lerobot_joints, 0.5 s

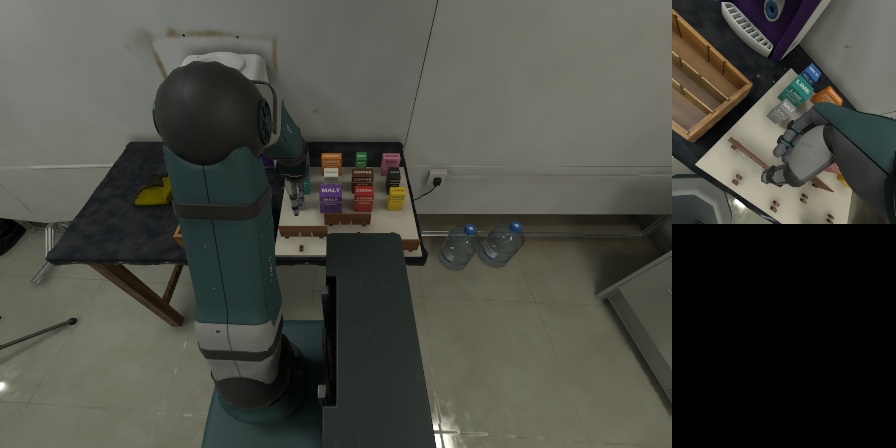R joints 93 19 118 23 -2, 51 -458 912, -1 30 -95, -1 -95 -30, 14, tips 15 11 125, 20 40 114, 5 41 112. Torso joints 588. Base. Head -90 52. Camera -63 98 1533, 0 -61 -79, -100 0 0
{"j1.pos": 92.7, "j2.pos": 19.0, "j3.pos": 118.4, "j4.pos": 23.3, "j5.pos": -2.4, "grip.pos": 15, "thumb_x.pos": 14.5, "thumb_y.pos": 11.4, "thumb_z.pos": 125.1, "index_x.pos": 20.1, "index_y.pos": 39.8, "index_z.pos": 113.5, "middle_x.pos": 5.0, "middle_y.pos": 41.1, "middle_z.pos": 111.7, "t1.pos": 588.0, "forward.pos": 0.0, "left.pos": 0.0, "turn_left.pos": 0.0, "pan.pos": -90.0, "tilt.pos": 52.1}

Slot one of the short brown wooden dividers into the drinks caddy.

{"j1.pos": 92.7, "j2.pos": 19.0, "j3.pos": 118.4, "j4.pos": 23.3, "j5.pos": -2.4, "grip.pos": 15, "thumb_x.pos": 14.6, "thumb_y.pos": 12.0, "thumb_z.pos": 125.1, "index_x.pos": 20.2, "index_y.pos": 39.8, "index_z.pos": 113.9, "middle_x.pos": 4.9, "middle_y.pos": 41.4, "middle_z.pos": 111.8, "t1.pos": 588.0, "forward.pos": -10.3, "left.pos": 0.0, "turn_left.pos": 0.0, "pan.pos": -89.8, "tilt.pos": 52.1}
